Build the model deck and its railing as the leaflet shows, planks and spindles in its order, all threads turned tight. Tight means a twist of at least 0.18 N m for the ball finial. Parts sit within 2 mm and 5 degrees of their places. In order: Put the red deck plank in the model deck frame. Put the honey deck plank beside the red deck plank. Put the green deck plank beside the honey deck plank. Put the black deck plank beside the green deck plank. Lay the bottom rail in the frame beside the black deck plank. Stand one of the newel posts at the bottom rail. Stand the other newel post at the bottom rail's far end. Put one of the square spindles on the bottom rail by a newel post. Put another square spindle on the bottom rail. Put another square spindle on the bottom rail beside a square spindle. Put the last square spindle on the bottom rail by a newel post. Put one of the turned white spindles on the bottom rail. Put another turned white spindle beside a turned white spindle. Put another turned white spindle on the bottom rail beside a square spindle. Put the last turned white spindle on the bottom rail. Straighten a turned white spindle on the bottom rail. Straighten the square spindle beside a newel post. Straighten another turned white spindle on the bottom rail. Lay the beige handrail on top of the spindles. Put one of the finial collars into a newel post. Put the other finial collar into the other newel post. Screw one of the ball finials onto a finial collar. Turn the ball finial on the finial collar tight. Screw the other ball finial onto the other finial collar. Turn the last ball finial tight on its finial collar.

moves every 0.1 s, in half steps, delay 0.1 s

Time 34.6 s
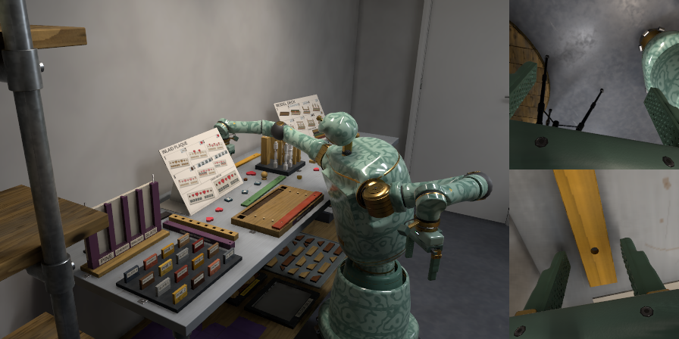C521 R460709801500600500584500446052e532654789 L619686534500600500479500598110e675640580

R502514500500500500500
hold
hold
hold
R500498500500500500472
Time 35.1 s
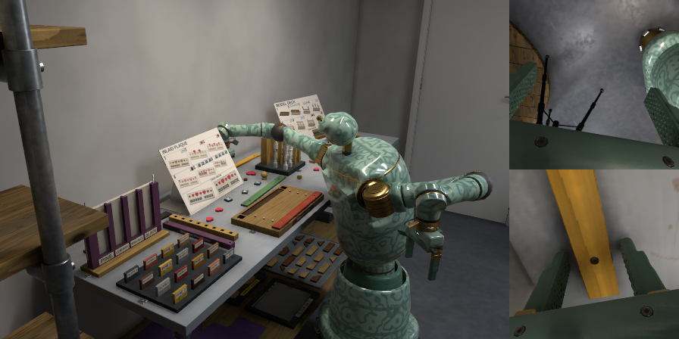C521 R460712801500600500584500446052e532656789 L619686534500600500479500598110e675640580

hold
hold
hold
R500488500
R500470500
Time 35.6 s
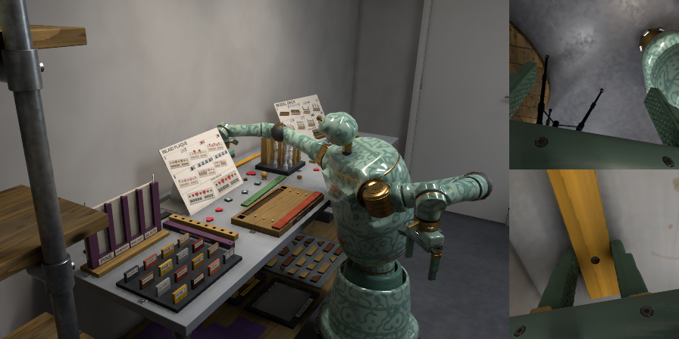C521 R460712801500600500584500446034e532656789 L619686534500600500479500598110e675640580

R502456500
R502452500
R500464500
R500482500
hold
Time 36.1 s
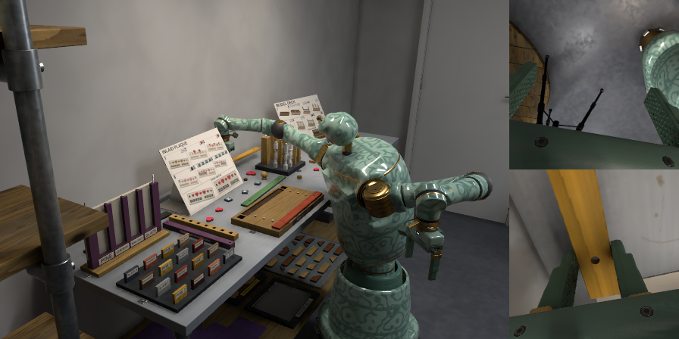C521 R460702801500600500584500446034e531652788 L619686534500600500479500598110e675640580

hold
hold
R508478501500498498500
R518452502498498496500e502484500
R528422502497496492500e501476492
R534404501497494490500e497466486
